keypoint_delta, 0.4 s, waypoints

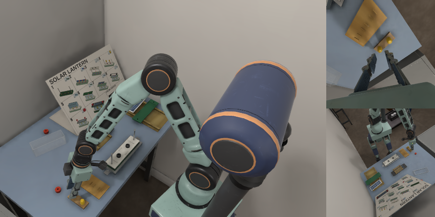R -217 956 464, -24 96 -13, 45 0 -89, 33. Base. Camera 1025, 11 70 71, 99 -15 0

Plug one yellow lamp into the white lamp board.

R501532501500499495496500503
